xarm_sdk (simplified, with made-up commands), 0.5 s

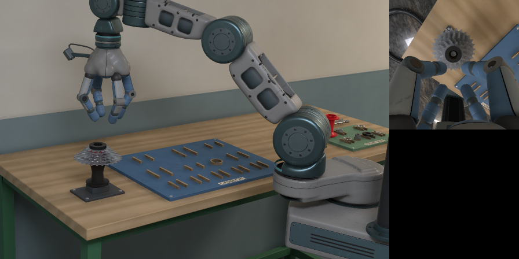R 610 219 197, 0 0 -100, -48 -88 0, 40, tips 0 -30 157, 30 0 158, 0 30 158, -30 0 158. Base. Camera -258 1447 605, 44 -85 -28, -88 -47 5
arm.set_servo_cartesian([609.9, 218.6, 197.4, -180.0, -0.3, -28.9])
arm.set_gripper_position(214)
arm.move_thumb(0.0, -29.7, 157.3)
arm.move_index(29.9, 0.0, 157.8)
arm.move_middle(0.0, 29.6, 157.7)
arm.move_ring(-29.5, 0.0, 157.6)
base.move(0.0, 0.0, 0.0)

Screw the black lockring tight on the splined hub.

arm.set_servo_cartesian([592.0, 211.2, 214.3, -180.1, -0.1, -28.9])
arm.set_gripper_position(213)
arm.move_thumb(0.0, -30.0, 157.5)
arm.move_index(30.4, 0.0, 157.7)
arm.move_middle(0.0, 30.2, 157.6)
arm.move_ring(-29.9, 0.0, 157.5)
base.move(0.1, 0.0, 0.0)
